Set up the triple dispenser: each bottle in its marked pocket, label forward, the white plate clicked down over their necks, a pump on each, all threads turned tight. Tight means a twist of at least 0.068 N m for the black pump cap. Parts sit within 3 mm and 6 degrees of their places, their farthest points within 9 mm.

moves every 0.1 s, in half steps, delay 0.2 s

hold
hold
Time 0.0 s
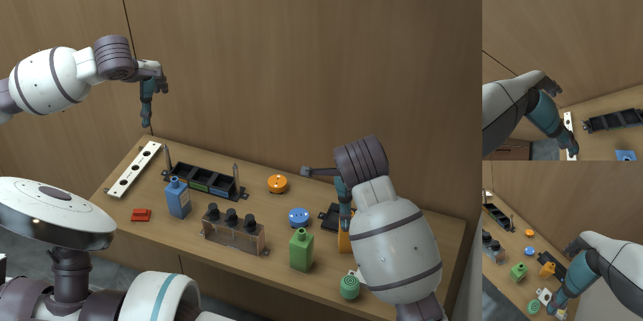C543 R540755487500600499520501598119t521486652i530630654m506630655e563773380 L423754581500600500480500402119t522514652i530370654m506370654e309736544

Li501500500m501500500
Li503500500m502500500
Lm503500500
Li503499500
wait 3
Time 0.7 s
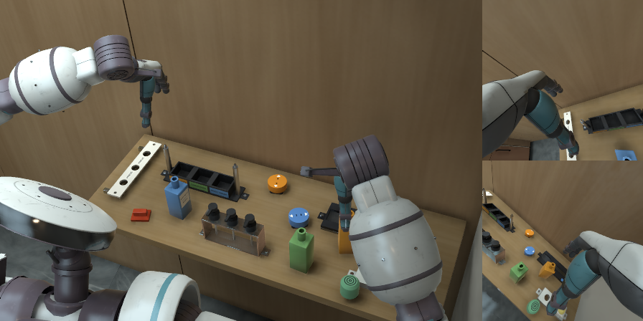C543 R540755487500600499520501598119t521486652i530630654m506630655e563773380 L423754581500600500480500402119t522514652i533370653m509370654e309736544

R503500501 Li500503501
R511500504 L505502496500504500500t500497501i500506501m500504500
R521500508 L513502490500508500500t500493501i500509501m500507500
R543500515 L524504480500512500500t500490501i500510500m500510500
R564500523 L532508469500518500500t500489501i500510500m500511500
R577500528 L545512459500526500500t500490500i500511500m500511500
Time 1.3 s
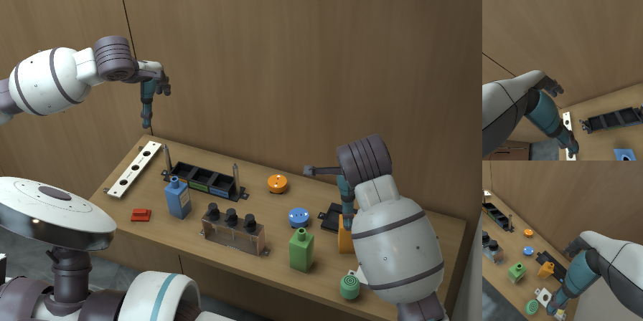C543 R542755488500600499520501598119t521486652i530630654m506630655e564773380 L424754580500600500477500403116t522511653i534376655m509373654e309736544

R580500529502500499500 L553512453500534500500t500489500i500511500m500511500
R569500525 L559512448500536500500t500489500i500511500m500511500e528508509
R553500519 L560514445500536500500t500489500i500511500m500511500e528506509
R535500512 L559514443499538498500t500489500i500511500m500512500e531514510
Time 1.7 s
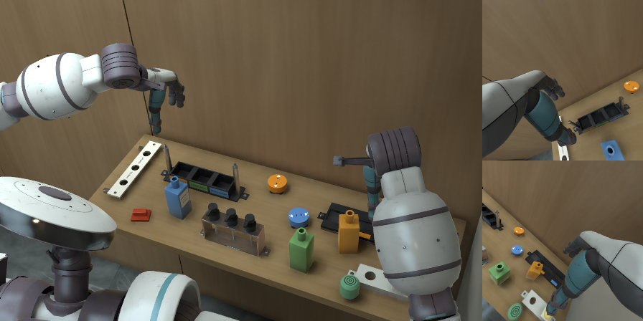C543 R557755494499600499520501598119t521486652i530630654m506630655e564772381 L433756572500600500460500408089t522497653i534390655m509387654e313738546

R521500508 L559514443497538499500t500490500i500511500m500512500e534516511
R509500505 L560514445497538499500t500491500i500511500m500512500e540512510
R503500501 L562514444500538500500t500491500i500511500m500511500
L562514444499536498500t500491500i500505500m500505500
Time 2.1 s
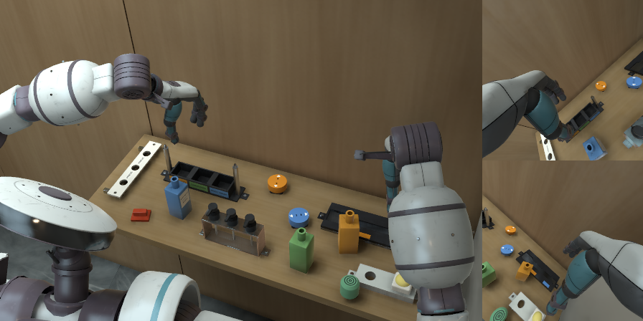C543 R566755497499600500520500598119t521486652i530630654m506630655e564770382 L447759559499600500436500423062t522484653i534403655m509401655e321740548

L562514444499536498500t500491500i500504500m500505500
L560514445499538498500t500498499i500503499
L560514445500538500500t501488497i499509498m500509498
L560516445500536500500t500499500i500501500m500502500e555512505
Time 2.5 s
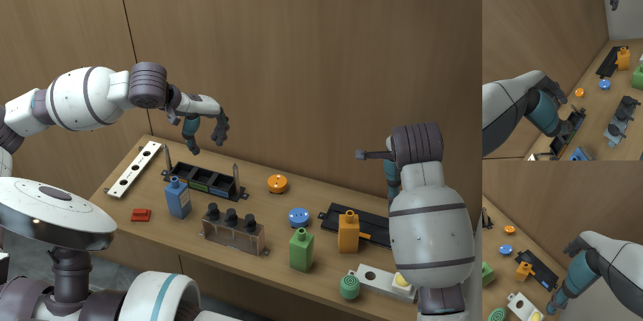C543 R566755497500600500520500598119t521486652i530630654m506630655e565770383 L460762547499600501417500444042t522474654i534413655m509411654e331744550

L562514444497536499500t500496500i500501500m500502500e557516504
L562514444497538499500t500488498i500504500m500505499e561518502
L560516445499538498500t499501500i500497500m500498500
L560514445499536498500t499504501
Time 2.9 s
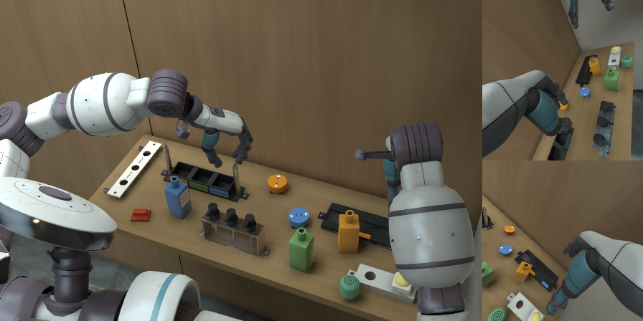C543 R566755497500600500520500598119t521486652i530630654m506630655e565770383 L474765535499600501405499469032t522469653i533417654m509416654e343747551

L562514444500536500500
L562514444500538500500
L562514444500538500500e571516491
L560514445499536498500e574514487
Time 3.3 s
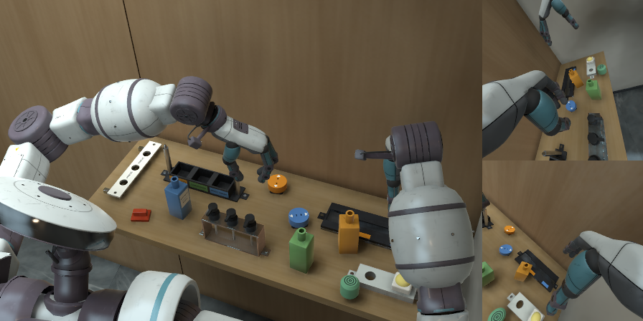C543 R566755497500600500520500598119t521486652i530630654m506630655e564770382 L487769523499600501400499497034t521469653i533414654m509414654e358751551

L560514445499536498500e575518485
L558514446499536498500e569508483
L557516448500534500500e558478482
L549520455500530500500e547460482
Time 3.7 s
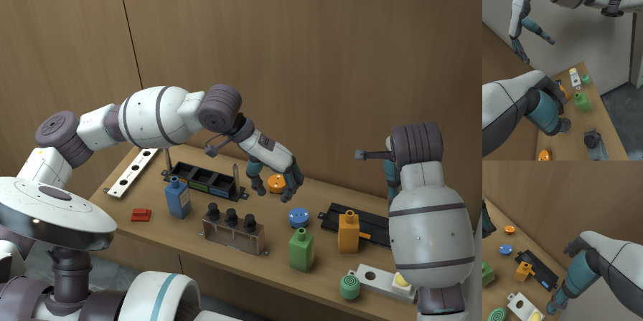C543 R566755497500600500520500598119t521486652i530630654m506630655e565770382 L500772511500600501403499525035t521470653i533414654m509414654e374755548

L541524461500524500500e534456484
L529530473499518498500e519464489
L520532482499512498500e512474492
L510530493499506498500e503482496
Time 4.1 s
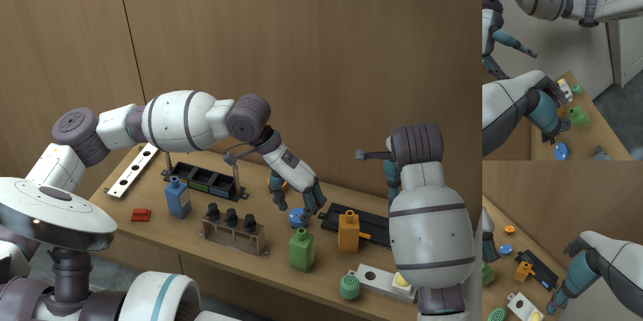C543 R566755497500600500520500598119t521486652i530630654m506630655e564770382 L511776501499600501412499547036t521470653i533414654m509414654e385748544

L504520498e497486499
L498510501
R500500500 L498504501500500500500
L500500500
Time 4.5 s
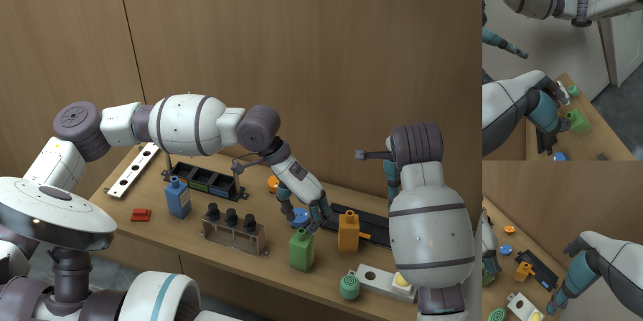C543 R566755497500600500520500598119t521486652i530630654m506630655e565770383 L514782499500600501415500552036t521470653i533414654m509414654e386743543

hold
hold
hold
L500510500e500500500
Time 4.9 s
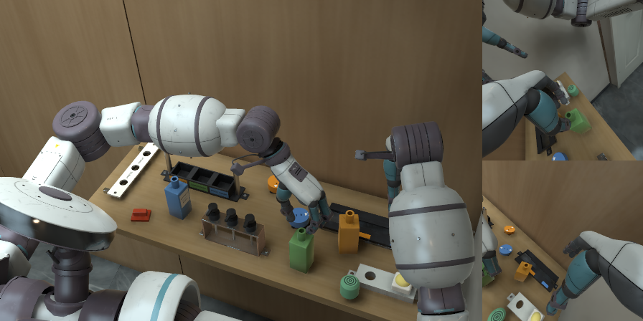C543 R566755497500600500520500598119t521486652i530630654m506630655e565770383 L514782499500600501415500552036t521470653i533414654m509414654e386743543

L499522498497500499500e492492502
L499534498e492492502
L499540503e496500502
L501534502e501510502
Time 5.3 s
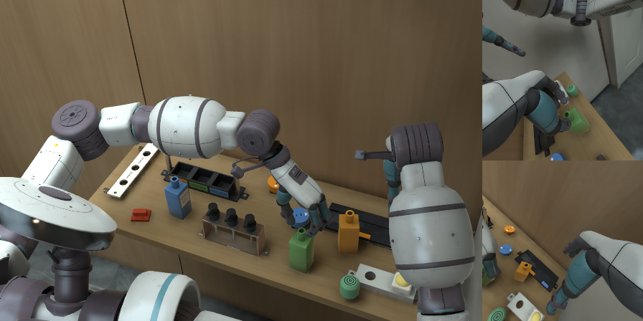C543 R566755497500600500520500598119t521486652i530630654m506630655e564770382 L514785498500600500415500552036t521470653i533414654m509414654e386743543

L500524500e501512502
L500510500e498502501
hold
hold
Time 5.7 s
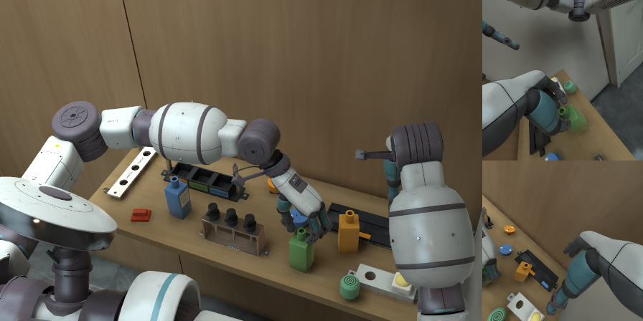C543 R567755497500600500520500598119t521486652i530630654m506630655e565770382 L514792498500600500415501552036t521470653i533414654m509414654e385744544

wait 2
Lt500497500m500501500
Lt500494500i500503500m500504500
hold
Lt500495500i500503501m500504501
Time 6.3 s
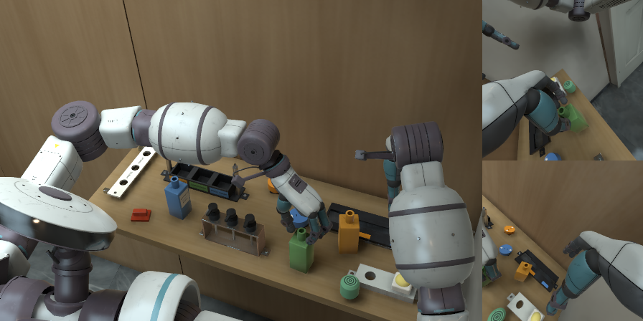C543 R566755497500600500520500598119t521486652i530630654m506630655e565770382 L514792499501600500415501552035t521470653i533414654m509414654e385743544

Lt500496500i500503500m500504500
Lt500496500i500504500m500504500
Lt500496500i500506500m500505500
Lt500496500m500505500
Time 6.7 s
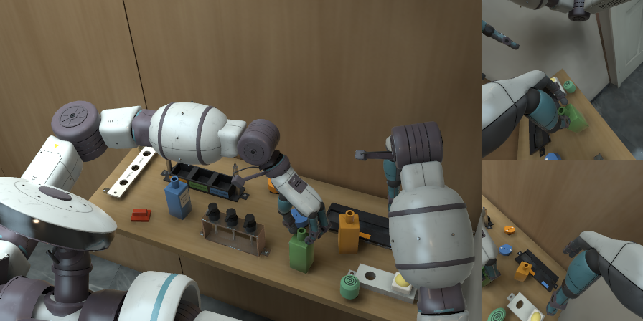C543 R566755497500600500520500598119t521486652i530630654m506630655e565770382 L514792499501600500415501552025t521463653i533417655m509419655e385743544

Lt500496500i500505500m500505500
Lt500496500i500506500m500505500
Lt500501500m501500500
Lt500498499i500501499m500501499
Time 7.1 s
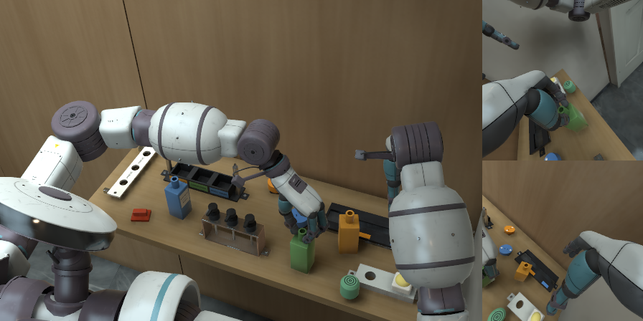C543 R566755497500600500520500598119t521486652i530630654m506630655e565770382 L514792499501600500415501552015t521459653i533423655m509424655e385743544

Lt501492497i499502498m500503498
Lt502485496i499504498m499506498
L499498498t501487497
L499488498t501489497
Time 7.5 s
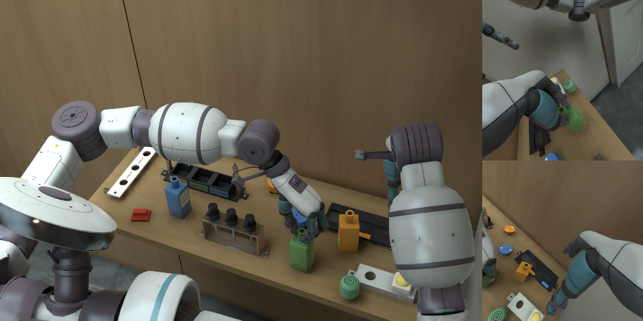C543 R566755497500600500520500598119t521486652i530630654m506630655e565770382 L514792499500600500415501552013t521459653i534425654m509426654e385743544

L500474500i499506498m500505498
L500450500i499507498e498450492
L500426500e498428486
L499402503t501488496i499507498m500506497e494408478
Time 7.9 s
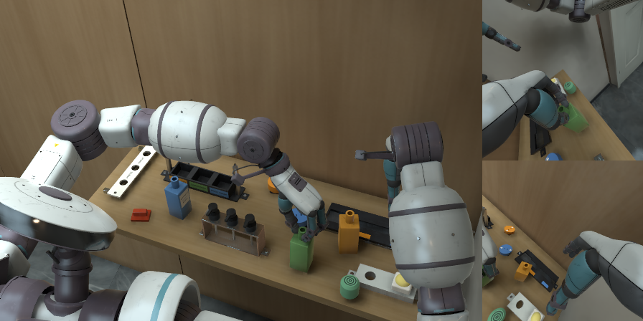C543 R566755497500600500520500598119t521486652i530630654m506630655e565770382 L514789498500600500415501552010t522456653i534424655m508426654e385742543

L497396504500496500500t501486496i499508498m500507497e489410476
L490398511500486500500e476414478
L483412521500474500500t501485495e468430484
L477442526500468500500i498508497e462454494
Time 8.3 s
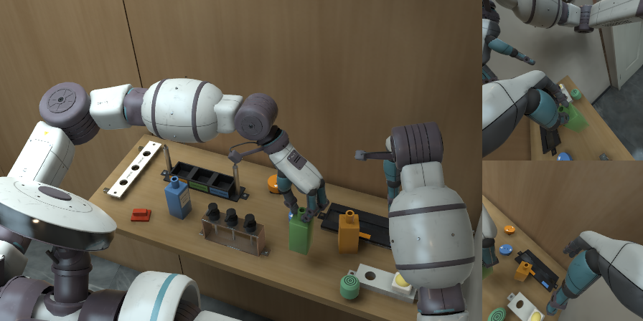C543 R566755497500600500520500598119t521486652i530630654m506630655e564770382 L514771499501600500414501551010t522456653i534425654m509427654e383724539

L474472530500464500500
L473492533500462500500
L473498533500462500500
L472500531500462500500e459474497
